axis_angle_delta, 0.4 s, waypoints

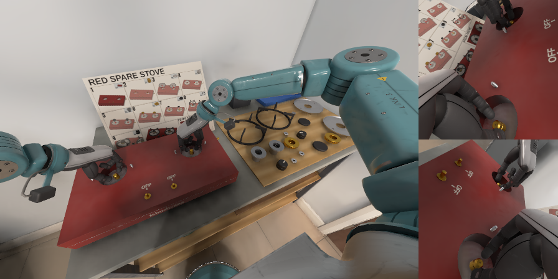R 505 -99 894, 0 0 -100, 18 98 0, 8, tips 15 30 125, 16 64 125, 7 43 74. L 499 153 894, 0 0 -100, -63 77 0, 9, tips 15 -30 124, 15 -64 125, 7 -43 74. Base. Head -23 46. Camera 180 -31 1273, 64 -27 -72, -39 -92 0

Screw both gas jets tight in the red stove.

right position: 0.1 0.1 -0.1; rotation: 0.00 0.00 1.00 40.8; gripper: 0.9; thumb: 0.0 0.0 0.0; index: 0.0 -0.1 0.0; middle: 0.0 0.0 0.0
left position: 0.1 0.0 -0.1; rotation: 0.01 0.00 1.00 39.7; gripper: 0.8; thumb: 0.1 -0.1 0.0; index: 0.1 0.1 0.0; middle: 0.0 0.0 0.0
base: 0.0 0.0 0.0
head: 0.1 0.0
